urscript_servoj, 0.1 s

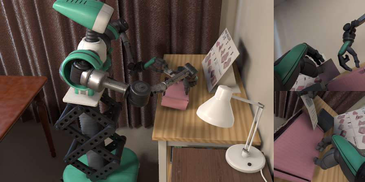R joints 80 15 -76 68 95 -62 -42, 547 77 881, 0 2 -100, 5 100 2, 24, tips 16 29 124, 24 67 125, 6 68 126, -10 40 64, -21 39 58. L joints 70 85 -117 138 98 71 -44, 417 199 958, 90 -26 -35, -36 2 -93, 9, tips 15 -30 125, 24 -55 126, 6 -52 126, -10 -40 66, -22 -39 59. Torso joints 233. Base. Camera 514 -1416 1798, -15 84 -52, 99 14 -5
servoj([1.4000, 0.2592, -1.3207, 1.1875, 1.6589, -1.0860, -0.7315]) # right
rq_move(192) # right
set_thumb([0.016, 0.029, 0.124]) # right
set_index([0.024, 0.067, 0.125]) # right
set_middle([0.006, 0.068, 0.126]) # right
set_ring([-0.010, 0.040, 0.064]) # right
set_little([-0.021, 0.039, 0.058]) # right
servoj([1.2193, 1.4794, -2.0402, 2.4129, 1.7155, 1.2370, -0.7594]) # left
rq_move(231) # left
set_thumb([0.015, -0.030, 0.125]) # left
set_index([0.024, -0.055, 0.126]) # left
set_middle([0.006, -0.052, 0.126]) # left
set_ring([-0.010, -0.040, 0.066]) # left
set_little([-0.022, -0.039, 0.059]) # left
set_torso([0.233])
set_base([0.000, 0.000, 0.0000])

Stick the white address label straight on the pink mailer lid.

servoj([1.3978, 0.2430, -1.3210, 1.1422, 1.6591, -1.0929, -0.7621]) # right
rq_move(183) # right
set_thumb([0.015, 0.026, 0.124]) # right
set_index([0.023, 0.068, 0.126]) # right
set_ring([-0.010, 0.040, 0.065]) # right
set_little([-0.021, 0.039, 0.059]) # right
servoj([1.2165, 1.4382, -2.0312, 2.3893, 1.7003, 1.2838, -0.7770]) # left
rq_move(247) # left
set_thumb([0.015, -0.036, 0.124]) # left
set_index([0.024, -0.054, 0.125]) # left
set_middle([0.006, -0.051, 0.125]) # left
set_little([-0.021, -0.039, 0.059]) # left
set_base([0.000, 0.000, -0.0002])
